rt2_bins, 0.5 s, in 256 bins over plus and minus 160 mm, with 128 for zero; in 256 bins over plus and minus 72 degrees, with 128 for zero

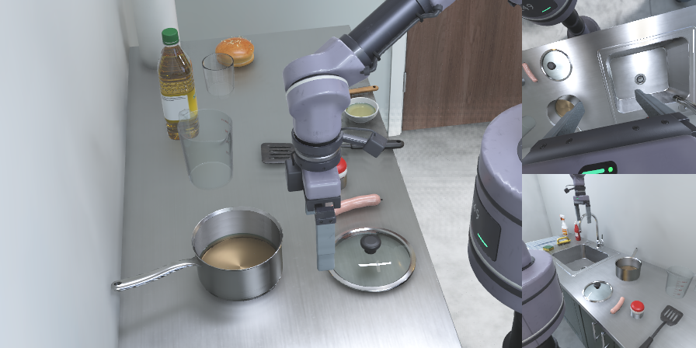R 487 195 355, 0 0 -100, 0 100 0, 110. Camera 612 1128 1254, -4 -77 -64, -99 10 -6

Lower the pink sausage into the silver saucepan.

0 122 109 117 128 128 129 116
